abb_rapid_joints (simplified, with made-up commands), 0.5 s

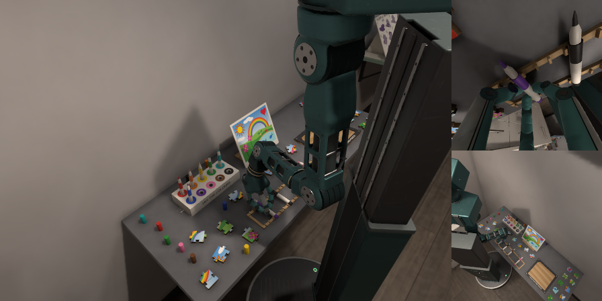R joints 56 -15 101 21 -81 137, 185 -112 23, -31 28 -91, -92 14 36, 15, tips 0 -15 152, 17 10 153, -11 7 152. Torso joints 817. Base. Camera 204 564 873, 12 -76 -64, -99 -11 -7
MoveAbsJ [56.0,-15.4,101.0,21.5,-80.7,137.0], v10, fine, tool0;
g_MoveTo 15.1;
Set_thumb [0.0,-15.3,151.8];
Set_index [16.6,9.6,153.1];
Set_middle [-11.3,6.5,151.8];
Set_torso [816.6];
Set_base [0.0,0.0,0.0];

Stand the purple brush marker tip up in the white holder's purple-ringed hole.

MoveAbsJ [55.8,-15.7,104.1,21.3,-83.2,138.2], v30, fine, tool0;
g_MoveTo 0.1;
Set_thumb [0.0,-11.0,149.5];
Set_index [2.4,2.5,146.0];
Set_middle [-3.3,2.5,146.8];
Set_base [0.3,0.0,0.0];
